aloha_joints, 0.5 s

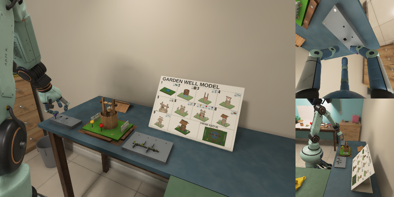R joints -43 7 130 -61 22 -13, 345 265 96, 43 11 -90, -31 95 -3, 32, tips 0 -25 147, 21 12 146, -21 12 146. Torso joints 184. Base. Camera -148 -398 454, 87 31 -37, 35 -94 4
[-0.753, 0.120, 2.267, -1.061, 0.379, -0.221, 0.23, 0.000, -0.025, 0.147, 0.021, 0.012, 0.146, -0.021, 0.012, 0.146, 0.184, 0.000, 0.000, 0.000]

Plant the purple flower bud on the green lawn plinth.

[-0.797, 0.169, 2.192, -0.912, 0.328, -0.454, 0.23, 0.000, -0.025, 0.147, 0.021, 0.012, 0.146, -0.021, 0.012, 0.146, 0.184, 0.000, 0.000, 0.000]
